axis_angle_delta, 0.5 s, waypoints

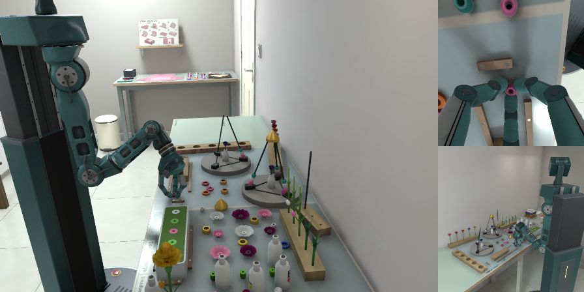R 342 129 18, 0 0 -100, -99 16 0, 11, tips 0 -14 154, 12 7 153, -12 7 152. Base. Camera 951 -783 620, -39 85 -36, 91 41 -3

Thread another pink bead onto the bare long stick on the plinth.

position: 0.0 0.0 0.8; gripper: 0.1; thumb: 0.0 1.5 -0.8; index: -0.2 -0.1 -0.3; middle: 0.1 -0.1 0.0
base: 0.0 0.0 0.0
